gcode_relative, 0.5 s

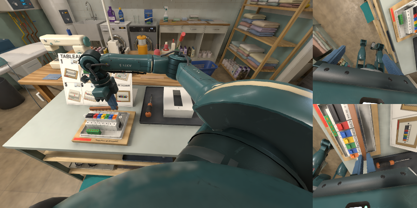R 482 -176 133, -8 -6 -100, 66 -75 -1, 11. L 341 161 327, 0 0 -100, 0 -100 0, 110. Base. Head -45 44. Camera 87 -58 495, 51 -51 -70, -71 -71 0

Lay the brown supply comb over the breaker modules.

T1 G91 G1 X0.6 Y-0.5 Z-11.9 A-0.2 B0.0 C0.2 S0.3
